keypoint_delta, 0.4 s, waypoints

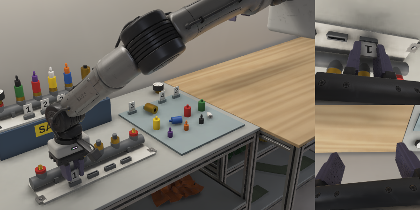R 311 371 1536, 0 100 0, -66 0 -75, 94. L -231 623 870, 0 100 0, -78 0 -63, 25. Base. Camera 1428, 0 44 90, 100 1 0

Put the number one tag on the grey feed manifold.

R500500500 L500500500487500489513500510 B500500500
